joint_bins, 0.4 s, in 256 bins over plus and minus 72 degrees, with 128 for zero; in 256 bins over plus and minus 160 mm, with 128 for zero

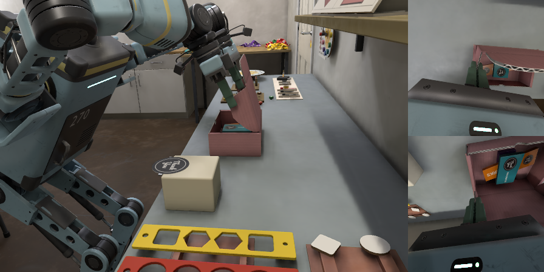R joints 159 26 -112 99 -84 70 63, 591 -105 148, 41 2 -91, -11 99 -3, 2. L joints 142 27 -90 97 84 -87 62, 594 98 149, 40 -1 -92, -12 -99 -4, 2. Torso joints 275. Base. Camera 687 -851 349, -21 91 -36, 98 20 -7

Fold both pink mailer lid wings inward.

118 133 132 160 75 136 184 1 128 131 116 160 89 131 178 0 128 128 128 128
